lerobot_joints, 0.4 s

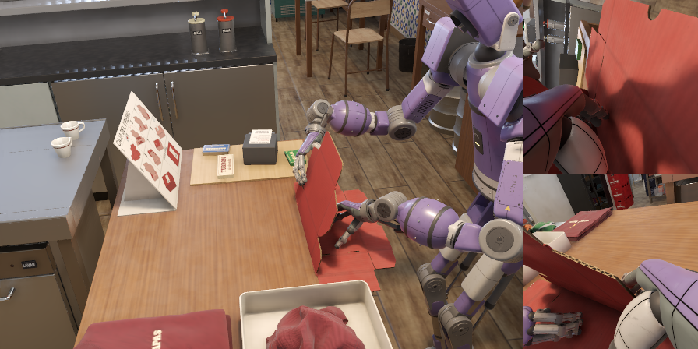R joints 35 24 -1 93 72 -82 8, 468 -140 930, -32 69 -65, 94 33 -11, 96, tips 15 -12 123, 21 103 125, 4 105 125, -13 107 122. L joints 37 37 -52 108 27 -33 -47, 461 41 835, 71 0 -71, -2 100 -2, 96, tips 16 11 123, 21 -107 124, 4 -107 126, -13 -107 122. Torso joints 486. Base. Camera 733 1216 1764, -5 -86 -52, -99 10 -6
{"right_j1.pos": 35.3, "right_j2.pos": 23.6, "right_j3.pos": -1.1, "right_j4.pos": 92.8, "right_j5.pos": 72.3, "right_j6.pos": -82.3, "right_j7.pos": 8.0, "right_grip.pos": 100, "right_thumb_x.pos": 14.9, "right_thumb_y.pos": -11.9, "right_thumb_z.pos": 123.1, "right_index_x.pos": 21.4, "right_index_y.pos": 102.5, "right_index_z.pos": 124.8, "right_middle_x.pos": 4.4, "right_middle_y.pos": 105.5, "right_middle_z.pos": 125.0, "right_ring_x.pos": -12.6, "right_ring_y.pos": 106.9, "right_ring_z.pos": 121.6, "left_j1.pos": 36.6, "left_j2.pos": 36.7, "left_j3.pos": -52.4, "left_j4.pos": 107.8, "left_j5.pos": 27.1, "left_j6.pos": -33.3, "left_j7.pos": -46.9, "left_grip.pos": 100, "left_thumb_x.pos": 15.5, "left_thumb_y.pos": 11.3, "left_thumb_z.pos": 123.0, "left_index_x.pos": 21.0, "left_index_y.pos": -107.2, "left_index_z.pos": 123.7, "left_middle_x.pos": 3.6, "left_middle_y.pos": -106.5, "left_middle_z.pos": 125.6, "left_ring_x.pos": -12.5, "left_ring_y.pos": -106.9, "left_ring_z.pos": 121.5, "t1.pos": 485.8, "forward.pos": 0.0, "left.pos": 0.0, "turn_left.pos": 0.0}

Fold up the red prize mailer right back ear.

{"right_j1.pos": 36.5, "right_j2.pos": 26.4, "right_j3.pos": -4.3, "right_j4.pos": 92.2, "right_j5.pos": 73.7, "right_j6.pos": -84.5, "right_j7.pos": -7.0, "right_grip.pos": 100, "right_thumb_x.pos": 14.9, "right_thumb_y.pos": -12.1, "right_thumb_z.pos": 123.0, "right_index_x.pos": 20.4, "right_index_y.pos": 92.5, "right_index_z.pos": 127.1, "right_middle_x.pos": 4.4, "right_middle_y.pos": 106.4, "right_middle_z.pos": 124.9, "right_ring_x.pos": -12.6, "right_ring_y.pos": 106.8, "right_ring_z.pos": 121.6, "left_j1.pos": 36.7, "left_j2.pos": 36.4, "left_j3.pos": -52.6, "left_j4.pos": 107.4, "left_j5.pos": 26.1, "left_j6.pos": -34.8, "left_j7.pos": -46.9, "left_grip.pos": 92, "left_thumb_x.pos": 14.9, "left_thumb_y.pos": 11.5, "left_thumb_z.pos": 123.0, "left_index_x.pos": 26.0, "left_index_y.pos": -95.2, "left_index_z.pos": 127.7, "left_middle_x.pos": 3.7, "left_middle_y.pos": -106.5, "left_middle_z.pos": 125.6, "left_ring_x.pos": -12.6, "left_ring_y.pos": -106.9, "left_ring_z.pos": 121.5, "t1.pos": 485.4, "forward.pos": 0.1, "left.pos": 0.0, "turn_left.pos": 0.0}
